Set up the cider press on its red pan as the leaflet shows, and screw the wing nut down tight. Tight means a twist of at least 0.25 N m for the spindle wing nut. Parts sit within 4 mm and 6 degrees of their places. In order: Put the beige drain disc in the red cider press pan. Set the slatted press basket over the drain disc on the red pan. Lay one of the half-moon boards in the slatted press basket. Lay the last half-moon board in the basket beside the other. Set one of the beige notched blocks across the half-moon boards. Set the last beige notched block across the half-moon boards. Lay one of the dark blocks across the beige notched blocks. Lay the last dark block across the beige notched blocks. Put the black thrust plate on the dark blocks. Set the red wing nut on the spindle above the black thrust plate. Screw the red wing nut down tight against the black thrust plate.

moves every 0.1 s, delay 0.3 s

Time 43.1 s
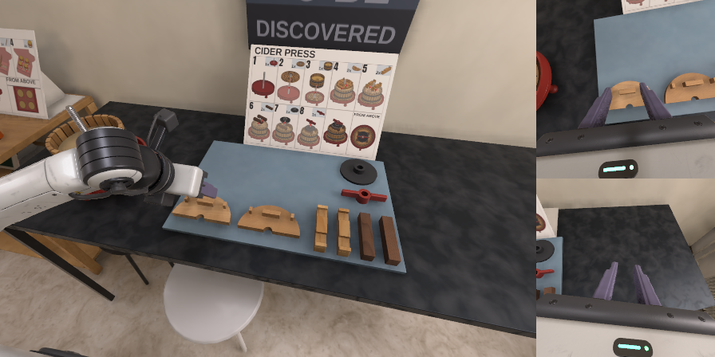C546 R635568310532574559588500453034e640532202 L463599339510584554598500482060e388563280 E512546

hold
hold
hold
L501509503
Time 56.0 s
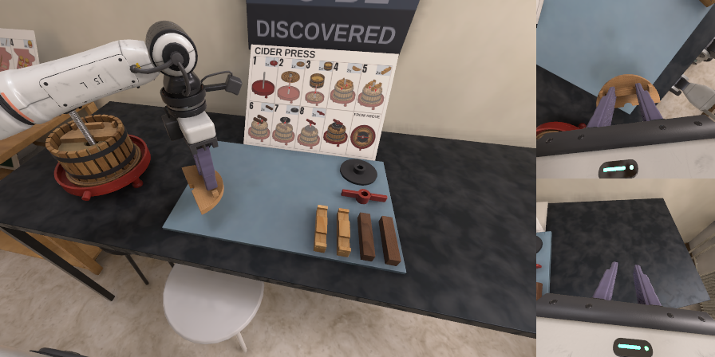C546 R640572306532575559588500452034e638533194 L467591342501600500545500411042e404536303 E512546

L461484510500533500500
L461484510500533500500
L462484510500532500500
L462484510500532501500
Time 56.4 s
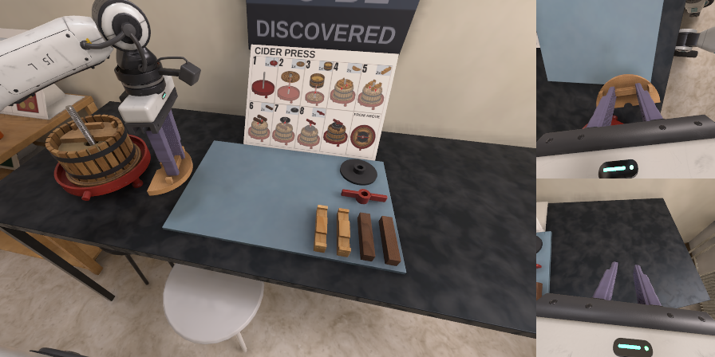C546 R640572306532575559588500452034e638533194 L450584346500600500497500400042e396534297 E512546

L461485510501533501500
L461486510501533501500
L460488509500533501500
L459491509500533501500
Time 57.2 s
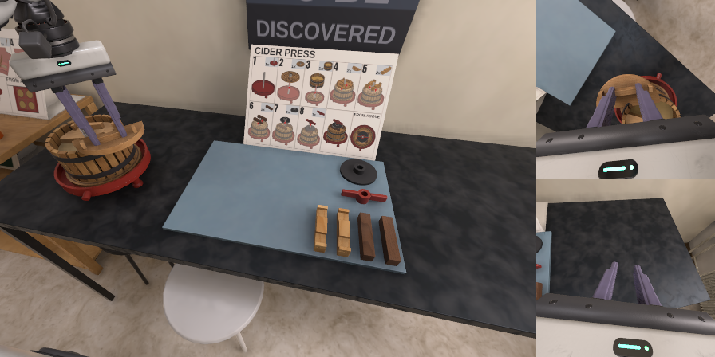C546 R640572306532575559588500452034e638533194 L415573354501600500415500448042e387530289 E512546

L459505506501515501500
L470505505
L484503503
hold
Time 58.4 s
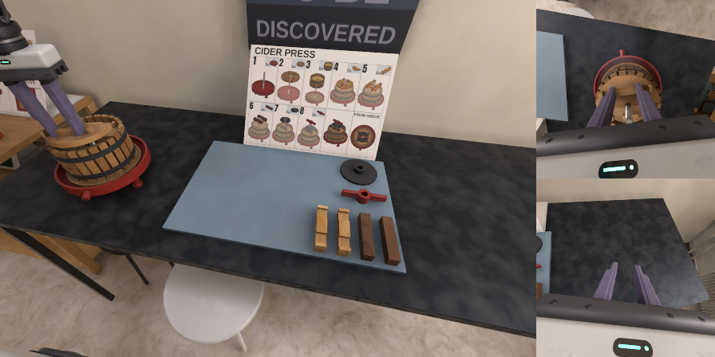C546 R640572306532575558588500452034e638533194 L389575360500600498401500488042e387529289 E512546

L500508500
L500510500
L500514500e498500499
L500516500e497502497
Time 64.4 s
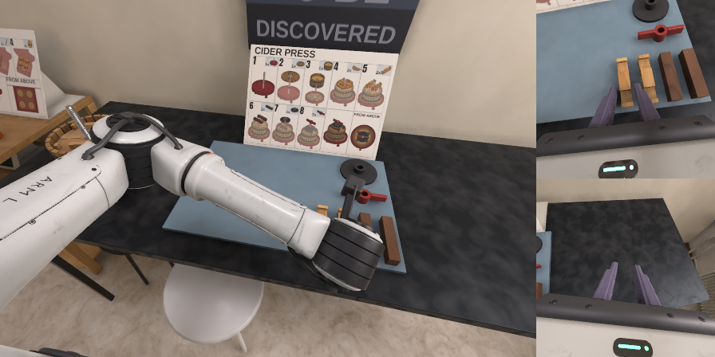C546 R640572306532575558588500452034e638533194 L533612320511581558598500482038e458547312 E512546

hold
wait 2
L497489501
L492478503
L477475509500499500500
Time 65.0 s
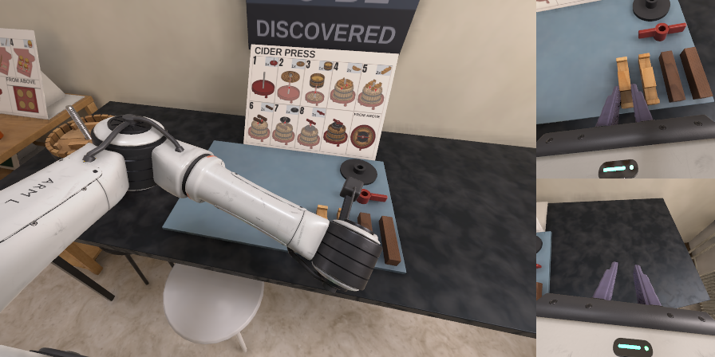C546 R640572306532575558588500452034e638533194 L533613321511581558598500482023e457548312 E512546

L462477515500498500500
L454478518500497500500e452482504
L452479518500496501500
L452480518500496501500
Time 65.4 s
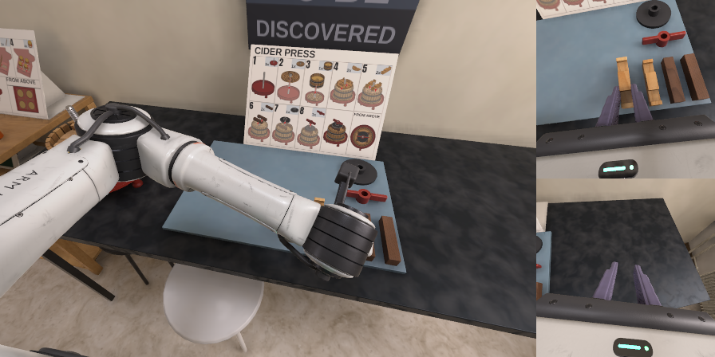C546 R640572306532575559588500452034e638533194 L528605322511581558598500483023e452544314 E512546

L451480519500496501500
L451480519500496501500
L452480519500496501500e451487484
L452480519500496500500e451486478
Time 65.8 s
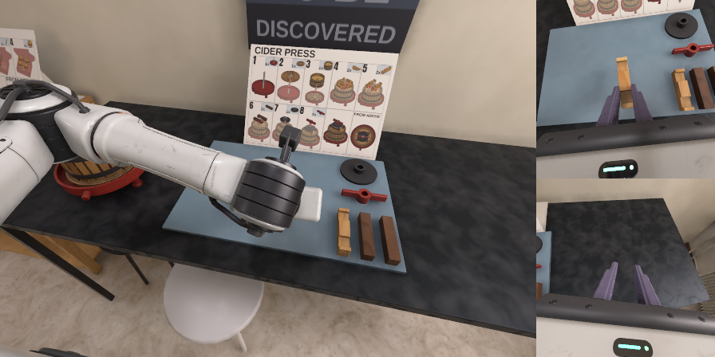C546 R640572306532575559588500452034e638533194 L507596330508581558599499487023e430537313 E512546

L452480519500495500500e455488476
L451481518500495500500
L451483518500496501500
L451485519500496501500
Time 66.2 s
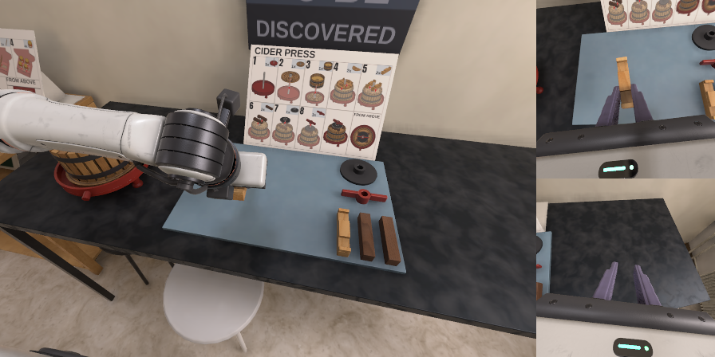C546 R640572306532575559588500452034e638533194 L485587338505581558600500493023e407531305 E512546

L450485520500496500500
L449486520500496500500
L449489519501496500500
L449491519501496501500
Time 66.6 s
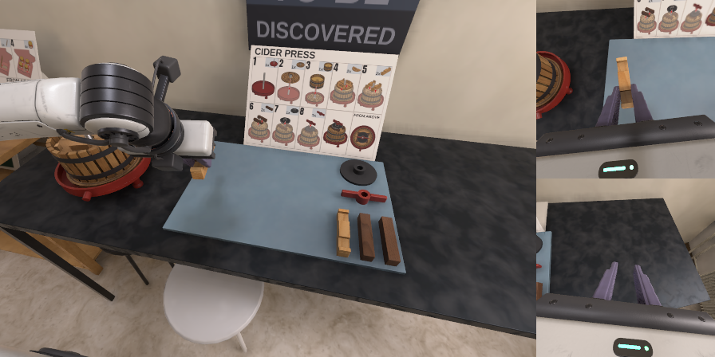C546 R640572306532575559588500452034e638533194 L464580345501581558600500499023e390530292 E512546

L449494519500496501500
L448496520500495500500
L448498520500495500500
L448498520501496500500
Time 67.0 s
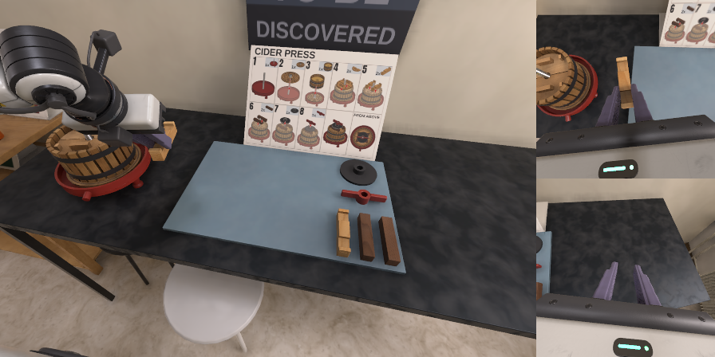C546 R640572306532575559588500452034e638533194 L441575353498581558600500504023e378531277 E512546

L449499519501497500500
L452500518
L457500516500498501500
L469501511
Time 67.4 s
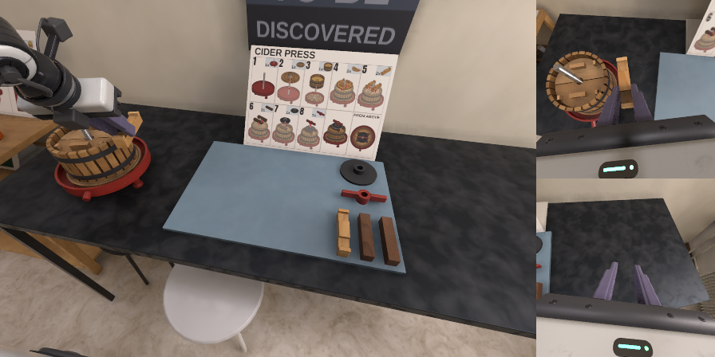C546 R640572306532575559588500452034e638533194 L418574362494581558599499511023e373532267 E512546

L483502506
L491503502
L495504500
L498506500
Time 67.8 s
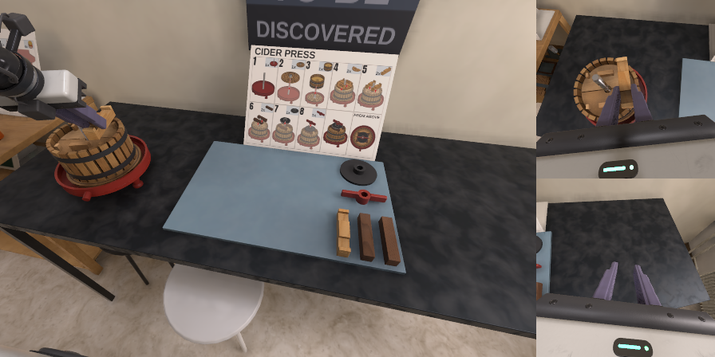C546 R640572306532575559588500452034e638533194 L400574368492581558599500513023e372532263 E512546

L499506500
L499504500
hold
hold
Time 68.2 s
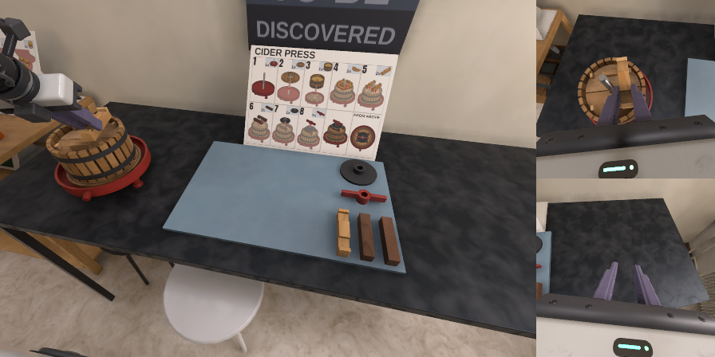C546 R640572306532575558588500452034e638533194 L397576369492581558599500513023e371532262 E512546

hold
L500501499501501500500
L499502498
L499503499
L500504500
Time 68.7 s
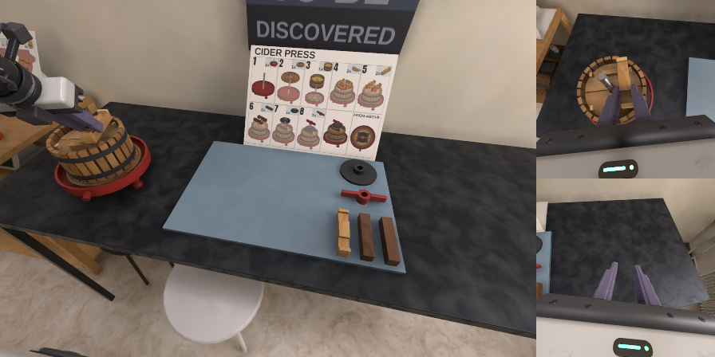C546 R640572306532575558588500452034e638533194 L397577369492581558599500514023e371532262 E512546

L500507500
L500509500
L500509500
L500507500
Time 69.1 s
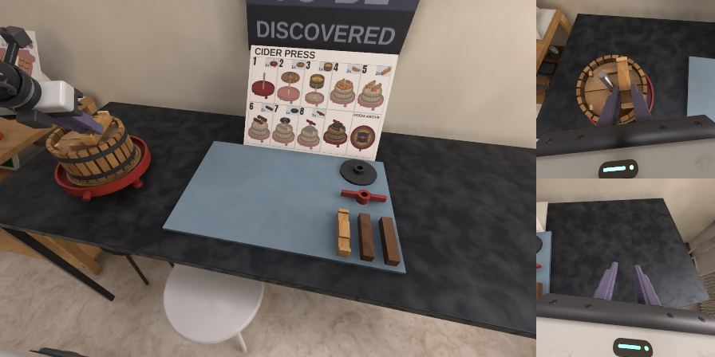C546 R640572306532575558588500452034e638533194 L397578368493581558599500513023e371533261 E512546

hold
hold
L500500500500501500511
hold
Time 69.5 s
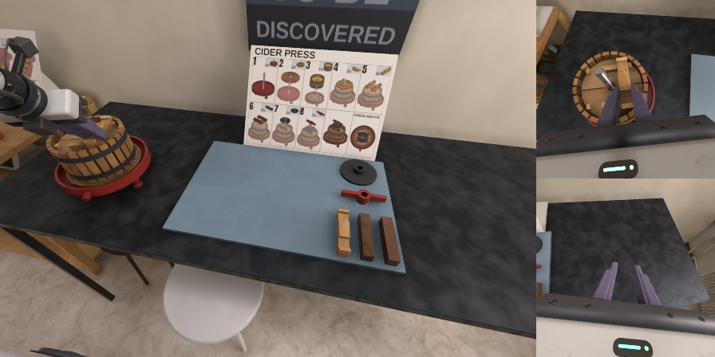C546 R640572306532575558588500452034e638533194 L397582368492581558599500513023e371533260 E512546

hold
hold
hold
hold
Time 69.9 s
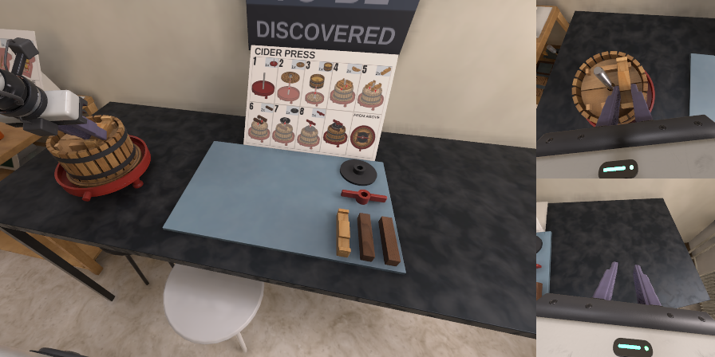C546 R640572306532575558588500452034e638533194 L397582368493581559599500512023e371533260 E512546

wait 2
L501490493
L504481485
L517478477
L531482473500500500504
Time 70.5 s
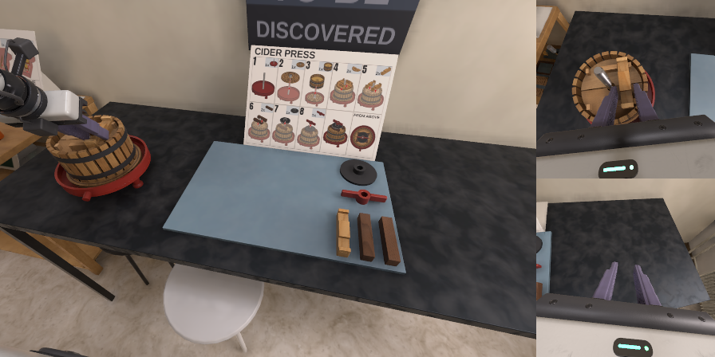C546 R640572306532575558588500452034e638533194 L397582368493581558599500512034e371533260 E512546

L542491475500501500500
L550502479500503500500
L557510480499504500500
L561511480499504500500
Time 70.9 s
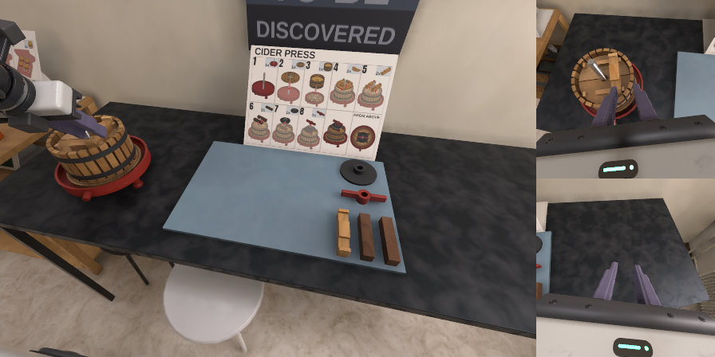C546 R640572306532575558588500452034e638533194 L406573358493580559599500512034e370532256 E512546

L564511480499504499500
L564511479499504499500e520501541
L564511479500505500500e526500546
L564511479500505500500e533501548
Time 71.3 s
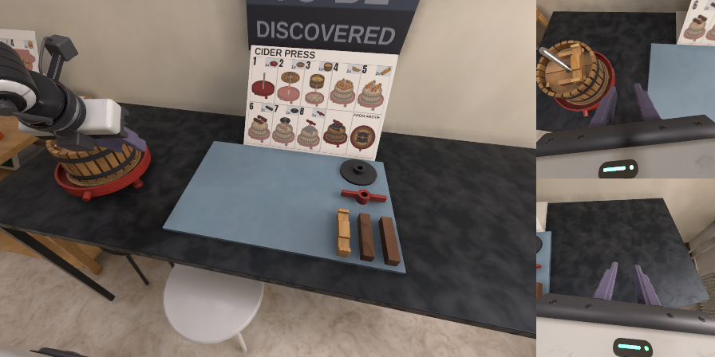C546 R640572306532575558588500452034e638533194 L432577349496581559600500506038e372533265 E512546

L563511479499505500500
L563510479499504500500
L564512479500504500500
L564512479500505499500
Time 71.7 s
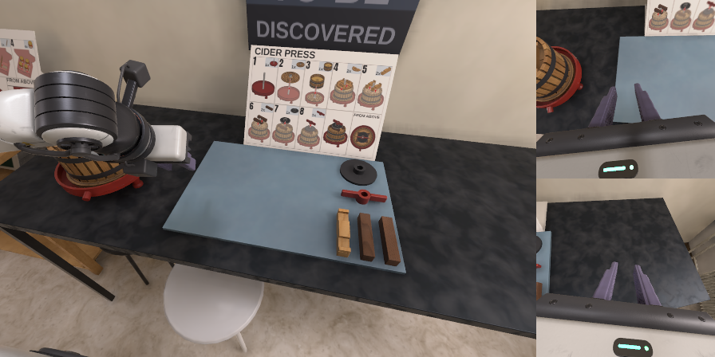C546 R640572306532575558588500452034e638533194 L460581341500581559600500500038e384533285 E512546

L563511479500505499500e563506531
L563510479500505500500e567502525
L564510478500505500500e570494518
L564511478499505499500e568495510
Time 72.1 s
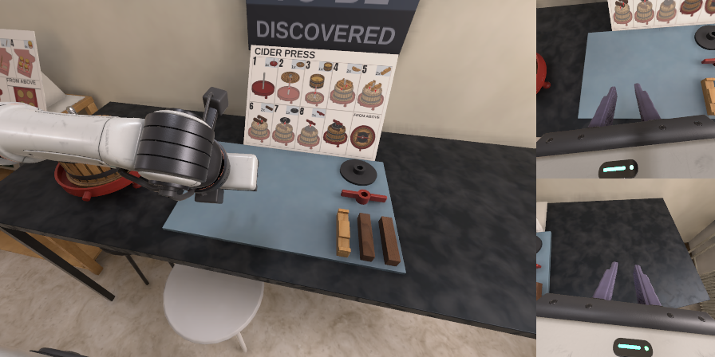C546 R640572306532575558588500452034e638533194 L488587332504581559600500493038e408537305 E512546

L564511478499505499500e567495503
L562512479500505499500e565492497
L557513481500504499500e558497492
L550515483e550504489
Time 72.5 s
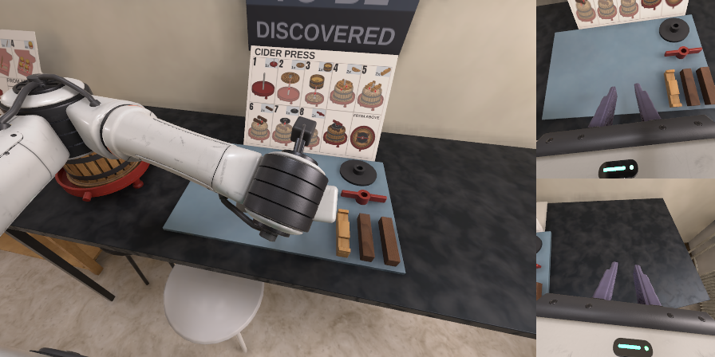C546 R640573306532575558588500452034e638533194 L516592323507581558599500487038e438536314 E512546

L538516487500502499500e535510490
L525516491e522512492
L512510496e510506496
L504503499
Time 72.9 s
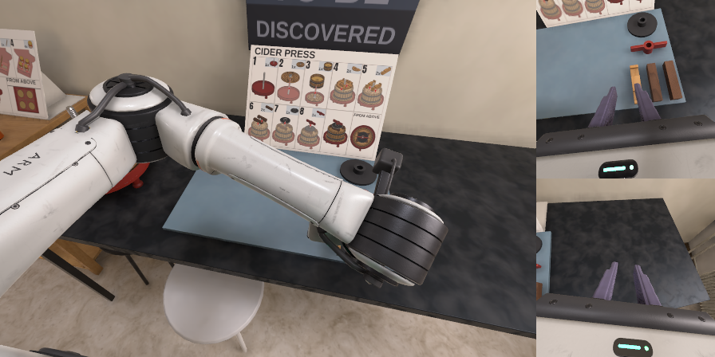C546 R640572306532575558588500452034e638533194 L540597316510581558599500483038e465535312 E512546

hold
hold
hold
hold
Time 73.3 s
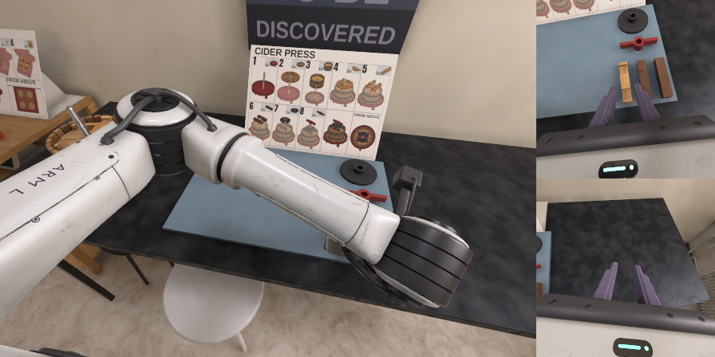C546 R640572306532575558588500452034e638533194 L544601314511581558598500482038e471538310 E512546

L500510504
L501520507
L501524508499499500500
L501522507
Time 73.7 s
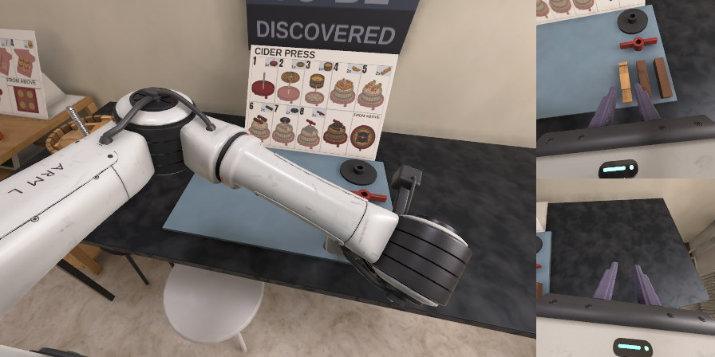C546 R640572306532575559588500452034e638533194 L545601314511581558598500482038e471538310 E512546

L501518505
L501512504500501500462
L501506502
L500502501
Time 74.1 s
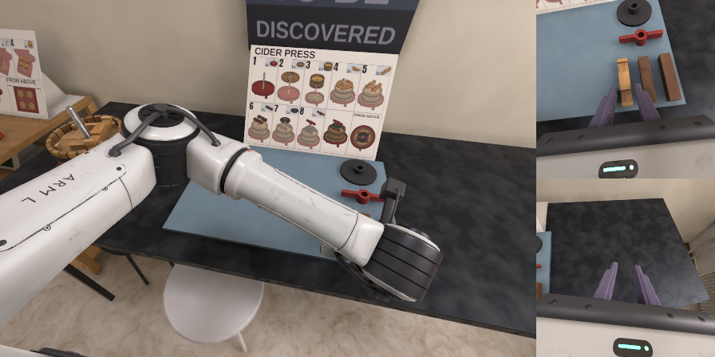C546 R640572306532575558588500452034e638533194 L545611318510581558599500483038e471542310 E512546

L500501500
hold
hold
hold
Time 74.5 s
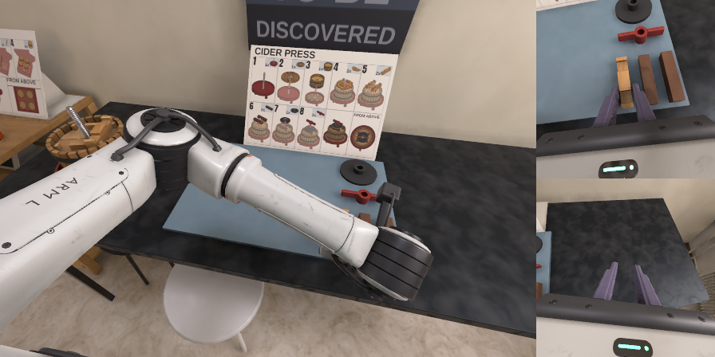C546 R640572306532575558588500452034e638533194 L545613319511581557598500482023e470544309 E512546

hold
L497490500
L492479501
L477473506500499500500
L462473509
L452474511500498500500
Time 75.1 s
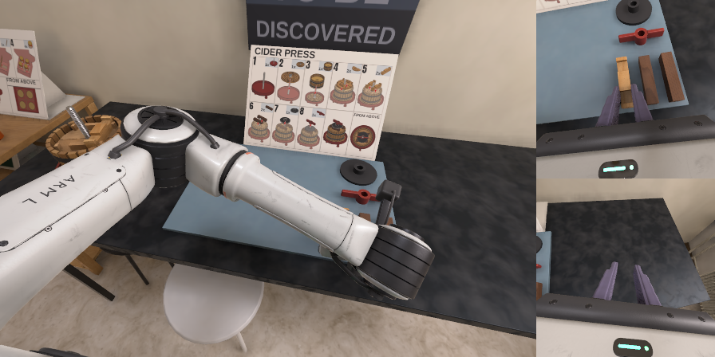C546 R640572306532575558588500452034e638533194 L544610318511581558598500482023e470543310 E512546

L447475512500497501500
Re500500499 L443474513500496501500e446481504
L441473514500496501500e441480499
L441473514500496501500e440481493
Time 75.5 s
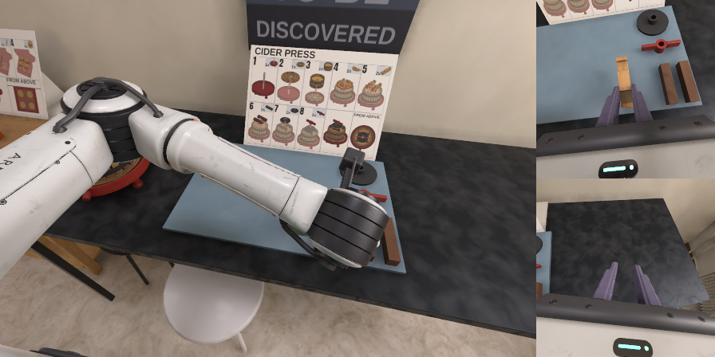C546 R640572306532575559588500452034e638533194 L527599322510581558599499484023e455537314 E512546

L441473513500496501500
L440473513500496501500
L439474513500496501500
L438478513500496500500
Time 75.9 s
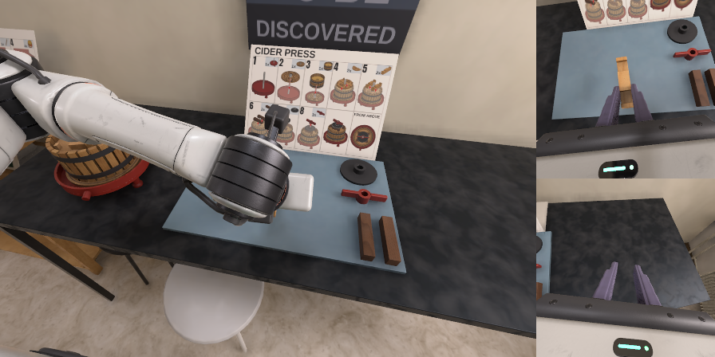C546 R640572306532575558588500452034e638533194 L502587327507581558599499489023e429528313 E512546

L437480512500496500500e439496457
L437483511500496501500e442497451
L436485511500496501500
L435488510500496501500
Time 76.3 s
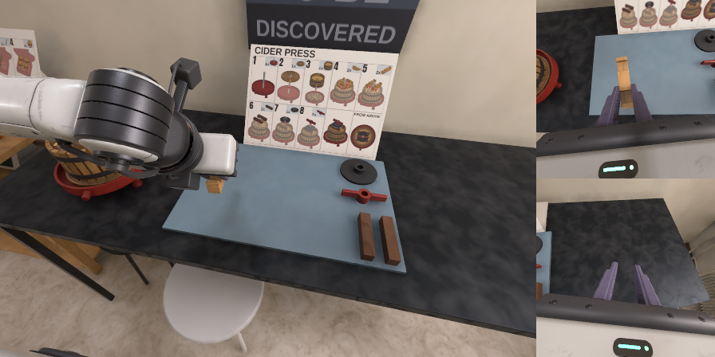C546 R640572306532575559588500452034e638533194 L475576332504581558600499494023e401525300 E512546

L435490510500496500500
L435492509500496500500
L435495508500496501500
L435497508501496501500
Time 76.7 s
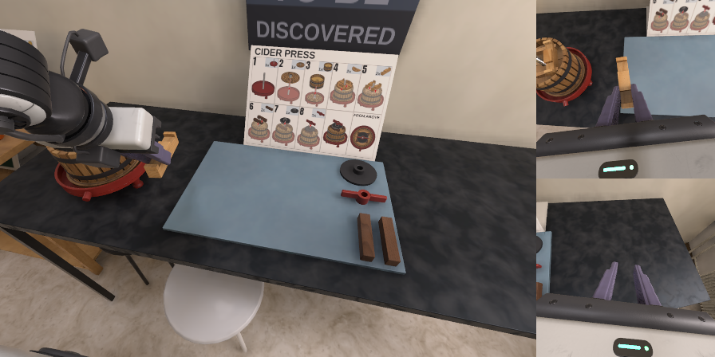C546 R640572306532575559588500452034e638533194 L447571336501581558600500499023e378527276 E512546

L434499508501496501500
L434499508500496500500e496511461
L434500508500496500500
L435501511500496501500
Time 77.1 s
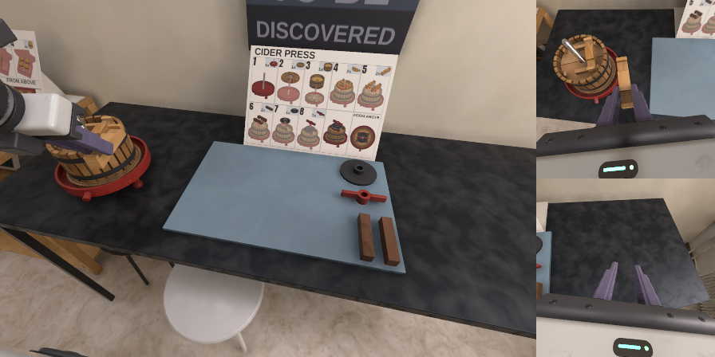C546 R640572306532575559588500452034e638533194 L418569339497581558600500505023e368532251 E512546

L439503516500496501500
L452505529
L467508540501498501500
L487510545
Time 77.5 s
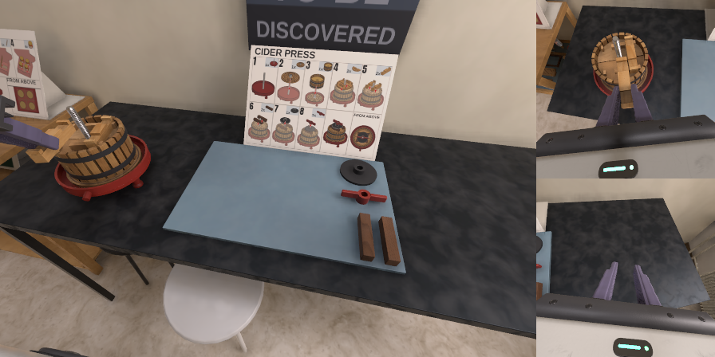C546 R640572306532575559588500452034e638533194 L389569343494581558599499510023e367536237 E512546

L501510542
L507507530501499501500
L507506517
L506505508
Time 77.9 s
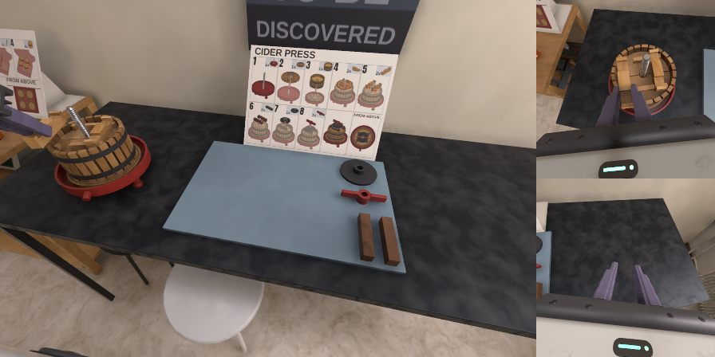C546 R640572306532575558588500452034e638533194 L377573359493581558599499513023e368533246 E512546

L505505503
L504506501
L503506500
L501504500
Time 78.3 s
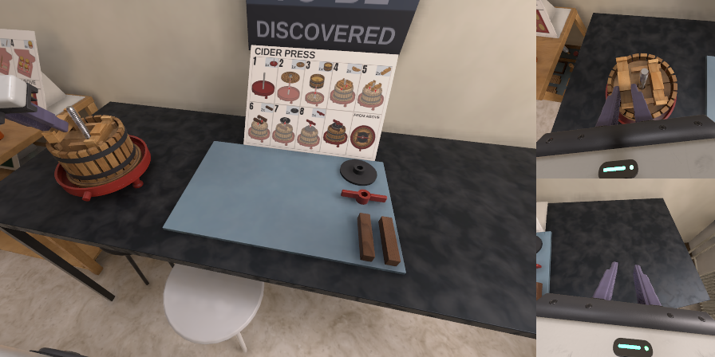C546 R640572306532575558588500452034e638533194 L379575366492581558599500514023e369532254 E512546

hold
hold
hold
L501501500
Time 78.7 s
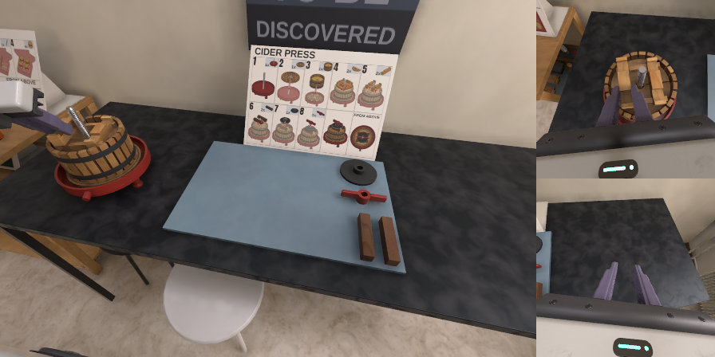C546 R640572306532575558588500452034e638533194 L379577366492581558599500513023e369533254 E512546

L502502501500501500500
L501503501
L500504500
L500507500
L500509500
L500509500
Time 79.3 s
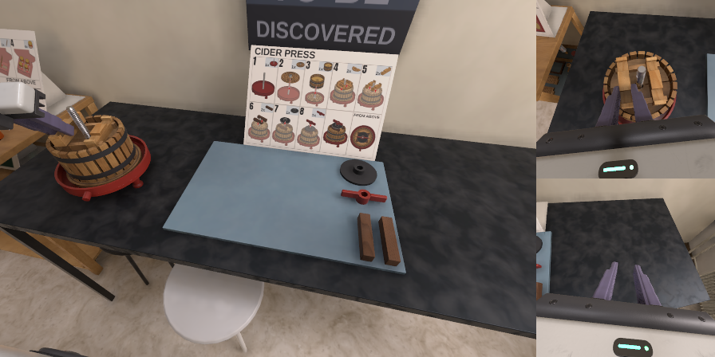C546 R640572306532575558588500452034e638533194 L380578366493581558599500513023e369533254 E512546

L500506500
L500503500
hold
hold
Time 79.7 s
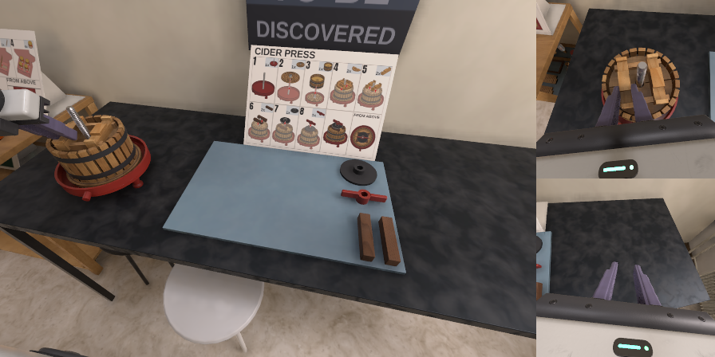C546 R640572306532575558588500452034e638533194 L380582366493581558599500512023e369533254 E512546

L500501499499500500511
L500500499
L500500500
hold
hold
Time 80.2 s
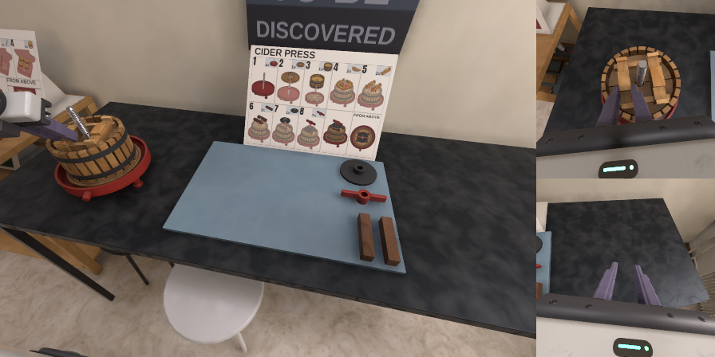C546 R640572306532575559588500452034e638533194 L380582366493581558599500512023e369533254 E512546

hold
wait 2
L501491494
L504481486
L516476480500501500500
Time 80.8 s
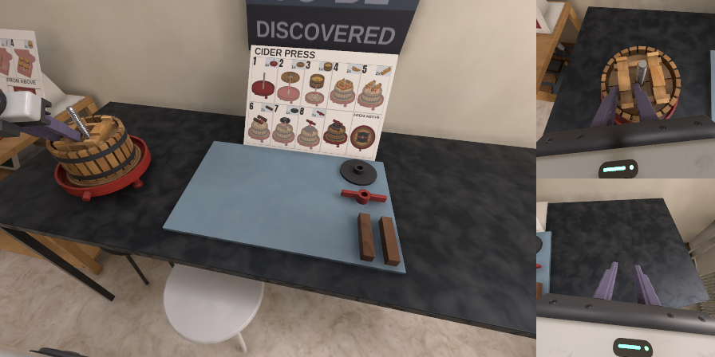C546 R640572306532575558588500452034e638533194 L380582366493581558599500512034e369533254 E512546

L529476477500502500540
L541484480500506500540
L551493485500511500540
L559499488499516500540
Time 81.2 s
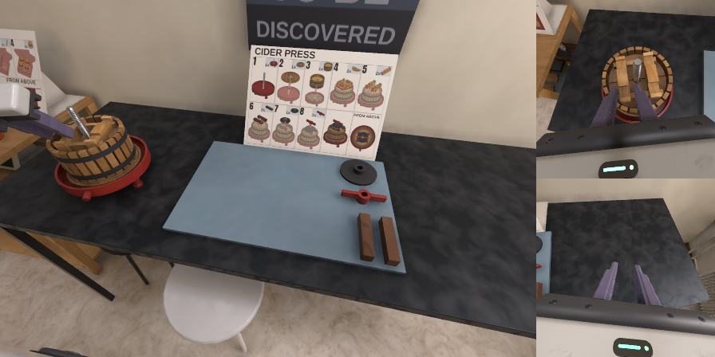C546 R640572306532575559588500452034e638533194 L383576361493581558599500512034e368533250 E512546

L565500488499520500540
L567501487500523500540
L567503486500524499540
L567504486500523499525
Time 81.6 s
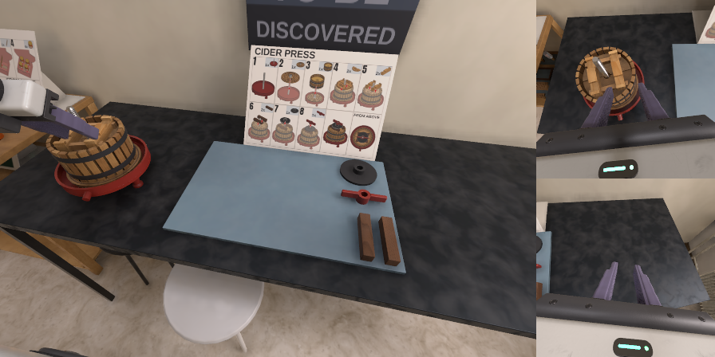C546 R640572306532575558588500452034e638533194 L405571354501581558600501497064e368532250 E512546

L567505486500523499500
Re500501500 L567507485499523499500e510494528
L566508485500523500500e513493531
L565510485500522500500e517493534
